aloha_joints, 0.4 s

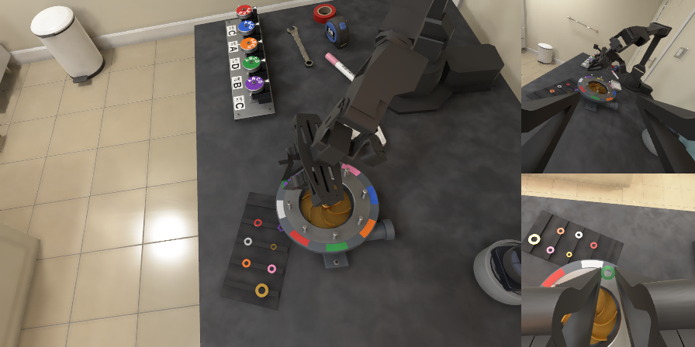R joints 57 10 103 -29 57 -120, 364 -151 918, 46 -4 -88, 17 -98 13, 15. L joints 29 -13 138 98 57 76, 274 158 1019, 4 -98 -21, -93 -12 34, 66. Camera 357 120 1438, 10 -49 -87, -99 2 -12
[0.502, -0.234, 2.415, 1.710, 1.003, 1.335, 1.00, 1.001, 0.173, 1.792, -0.512, 0.996, -2.095, 0.22]

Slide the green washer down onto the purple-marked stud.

[0.502, -0.234, 2.415, 1.710, 1.003, 1.335, 1.00, 0.999, 0.122, 1.941, -0.532, 0.921, -2.069, 0.15]
